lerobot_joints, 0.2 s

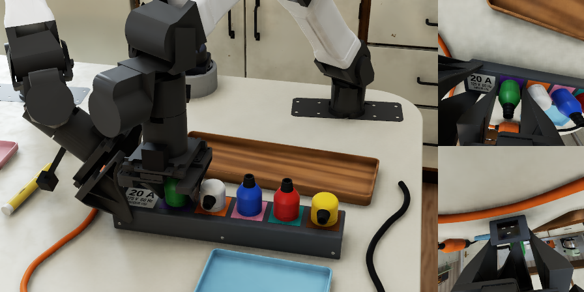R joints 29 24 107 15 50 -44, 413 -5 28, 6 77 -63, -100 8 0, 60. L joints 32 40 66 69 93 27, 412 64 52, 11 0 -99, 10 100 1, 46. Camera 1127 253 601, -83 -15 -54, -16 99 -3
{"right_j1.pos": 28.9, "right_j2.pos": 24.2, "right_j3.pos": 106.5, "right_j4.pos": 15.2, "right_j5.pos": 49.5, "right_j6.pos": -43.5, "right_grip.pos": 80, "left_j1.pos": 32.4, "left_j2.pos": 39.5, "left_j3.pos": 66.2, "left_j4.pos": 69.0, "left_j5.pos": 93.1, "left_j6.pos": 26.7, "left_grip.pos": 62}

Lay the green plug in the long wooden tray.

{"right_j1.pos": 28.9, "right_j2.pos": 24.2, "right_j3.pos": 106.5, "right_j4.pos": 15.2, "right_j5.pos": 49.5, "right_j6.pos": -43.5, "right_grip.pos": 73, "left_j1.pos": 32.4, "left_j2.pos": 39.8, "left_j3.pos": 65.7, "left_j4.pos": 69.2, "left_j5.pos": 92.9, "left_j6.pos": 26.8, "left_grip.pos": 38}
